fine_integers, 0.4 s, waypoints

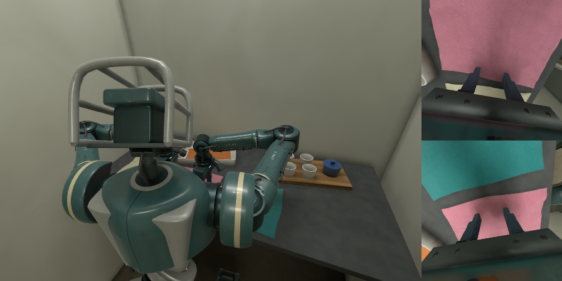R 318 -49 43, 1 0 -100, -97 24 -1, 49. L 366 137 41, 0 0 -100, -97 25 0, 49. Base. Camera -318 -241 635, 85 21 -49, 21 -98 -6
31820,-4882,4297,-19363,24683,-52,4946,36581,13658,4074,-19159,24844,-10,4946,0,0,0

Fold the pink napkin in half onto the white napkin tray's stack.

31495,-4885,1491,-19385,24676,-13,4946,36425,13854,1187,-19158,24851,19,4946,-12,0,2
